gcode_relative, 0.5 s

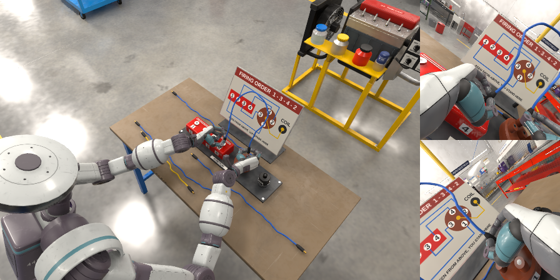R 929 -89 118, 70 64 -32, 67 -74 0, 1, tips 25 42 133, 27 71 135, 8 56 79. L 885 42 105, 54 -75 -39, -81 -58 -1, 1, tips 28 -42 133, 31 -71 135, 9 -56 79. Base. Camera 173 -640 1369, 41 46 -79, 75 -66 0

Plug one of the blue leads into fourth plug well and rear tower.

T1 G91 G1 X-2.6 Y2.8 Z-8.2 A0.0 B0.0 C0.0 S0.0
T2 G91 G1 X2.1 Y0.5 Z-7.6 A0.1 B0.5 C0.0 S0.0
